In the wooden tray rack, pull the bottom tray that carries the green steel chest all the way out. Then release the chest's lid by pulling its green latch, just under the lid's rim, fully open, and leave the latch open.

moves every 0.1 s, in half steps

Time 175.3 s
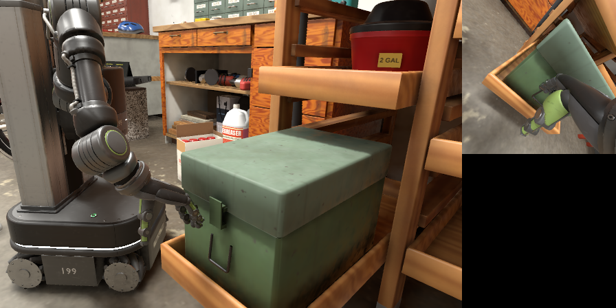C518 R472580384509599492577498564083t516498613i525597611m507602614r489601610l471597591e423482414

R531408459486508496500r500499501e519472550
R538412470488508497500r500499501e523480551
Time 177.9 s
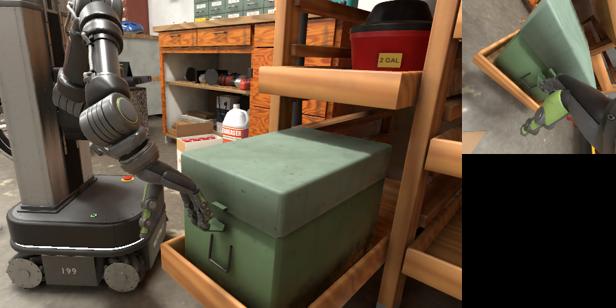C518 R476573372502596473581514558083t516498613i525599610m507603614r489601610l471597591e430480423

R496538498489502511500i500501500
R502536504489502509500
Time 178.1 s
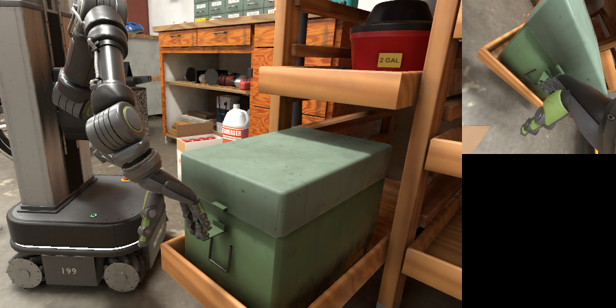C518 R476578372499595469580519556083t516498614i526600610m507602614r489601610l471597591e432481423

R505526509491502507500
R505518509
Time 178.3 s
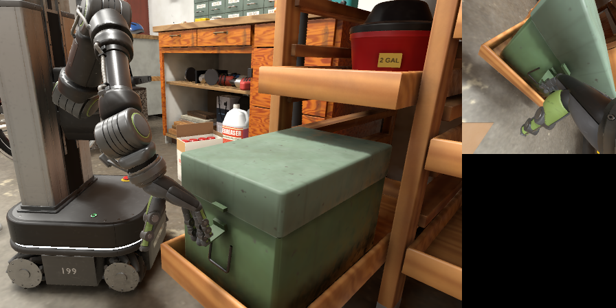C518 R476580373496594467580523555083t516498614i525600610m507602614r489601610l471597591e434482424

R503508506498502502500
hold
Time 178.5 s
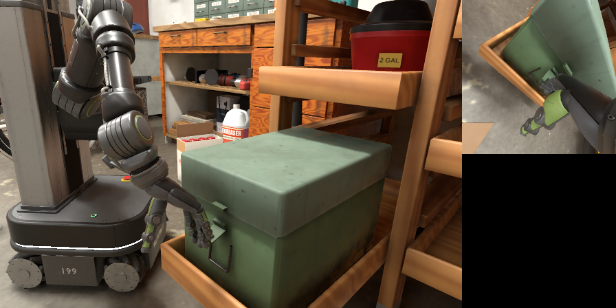C518 R476581373495594466581524554083t516498614i525600610m507602614r489601610l471597591e434482424

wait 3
Ri499501500
R500496500
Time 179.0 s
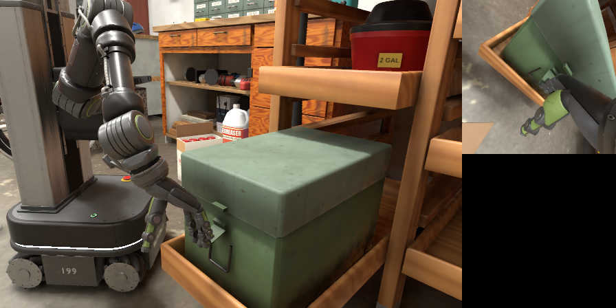C518 R476581373495594466581524554083t516498614i525600610m507602614r489601610l471597591e434482424

hold
hold
hold
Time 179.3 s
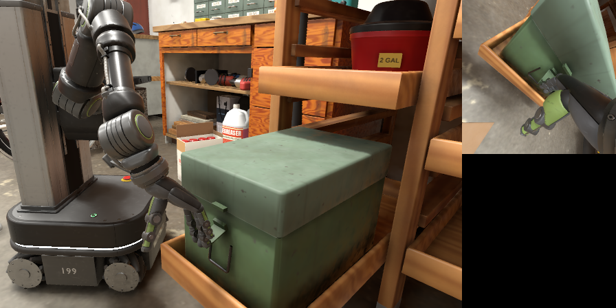C518 R477581373495594466581524554083t516498614i525600610m507602614r489601610l471597591e434482424

R487492491498500502500
R476480479496500504500
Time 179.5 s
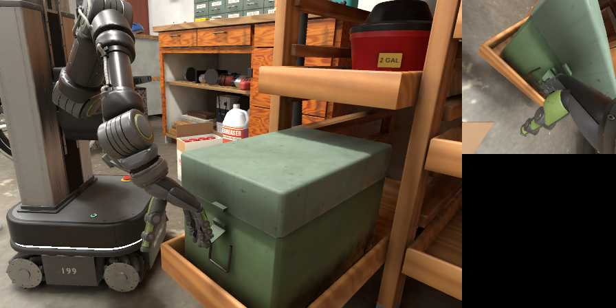C518 R476581373495594466580524554083t516498614i524601610m507602614r489601610l471597591e434482424

R472456483496502504500e498486522
R472432495495502506500
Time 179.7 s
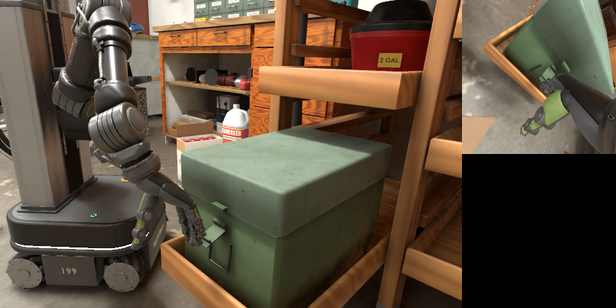C518 R472577370493593464580526553083t516498614i524601610m507602614r489601610l471597591e434480426

R475414505493502505500
R479410510495502506500
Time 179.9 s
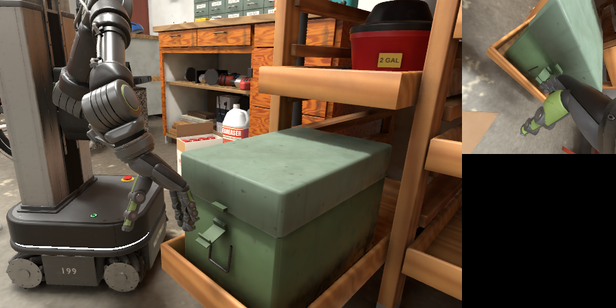C518 R470568371492592462580529552083t516498614i524601610m507602614r489601610l471597591e432477432

R483414512495500506500
R485424512e491482547
